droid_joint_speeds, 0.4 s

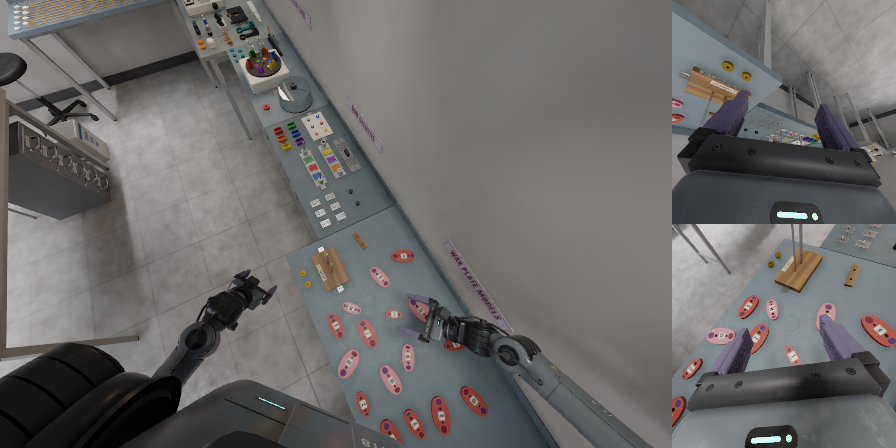R joints 23 66 -76 103 -24 16 -158, 292 -193 186, 6 78 -62, 100 -9 -1, 94. L joints -52 14 0 128 0 -50 1, 230 291 183, 44 5 -90, 19 97 15, 94. Torso joints 657. Base. Camera 213 18 984, 34 11 -93, 32 -95 0

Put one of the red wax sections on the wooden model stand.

[0.00, 0.03, -0.01, 0.01, -0.01, 0.05, -0.09, 0.00, 0.00, 0.00, 0.00, 0.00, 0.00, 0.00, 0.00, 0.00, 0.000, 0.000, 0.000, 0.000]
